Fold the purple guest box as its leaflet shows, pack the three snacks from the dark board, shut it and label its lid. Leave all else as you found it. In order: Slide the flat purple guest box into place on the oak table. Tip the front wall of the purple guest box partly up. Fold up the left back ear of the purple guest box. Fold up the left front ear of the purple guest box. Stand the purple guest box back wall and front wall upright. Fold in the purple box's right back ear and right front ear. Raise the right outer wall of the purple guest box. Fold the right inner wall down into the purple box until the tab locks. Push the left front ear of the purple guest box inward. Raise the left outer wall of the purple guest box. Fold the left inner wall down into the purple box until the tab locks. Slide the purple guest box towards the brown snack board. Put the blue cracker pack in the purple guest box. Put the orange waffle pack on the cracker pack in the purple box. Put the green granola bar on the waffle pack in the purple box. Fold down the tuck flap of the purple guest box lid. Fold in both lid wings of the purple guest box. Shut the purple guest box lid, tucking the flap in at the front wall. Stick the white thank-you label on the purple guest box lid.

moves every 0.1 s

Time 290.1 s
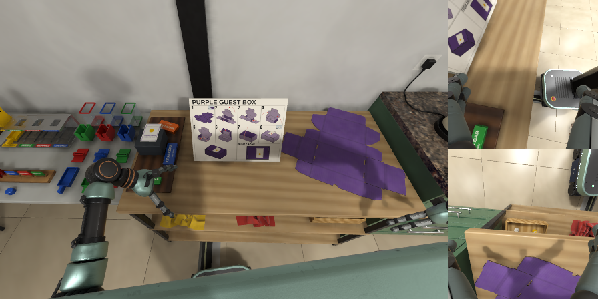C555 R666679297499600499401499488126t500398626i512601630m488601630e626560252 L449661322563577511512504401126t500589636i512412638m488412638e412629235 E493554

R486483486500500500500 B487440487
R482483495497500501500 B486437487
R488480517500491497500e500500501 B488436489
R490490496499501500500e500513487 B488434488
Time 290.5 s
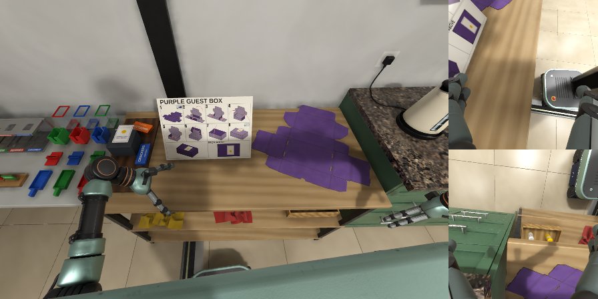C554 R665676303501600499402500481126t500398626i512601630m488601630e627557259 L448662325564576511512504401126t500589636i512412638m488412638e411628240 E493554

R496487498501498498500e501504495 B487433487
R498498485500505502500e500515483 B487433486
R510497491498501500500e500502496 B487432488
R507505491499502502500e500504495 B486432487
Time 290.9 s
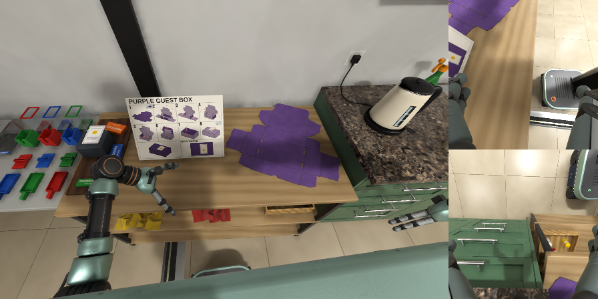C554 R671673299501600497401500485126t500398626i512601630m488601630e633559256 L454662326564576511512504401126t500589636i512412638m488412638e421629241 E493554

R504505497502502501500e500502497 B487433488
R501504497504502499500e500504496 B488438488
R496496499502500498500e500501498 B488440489
Re500502499 B488445490
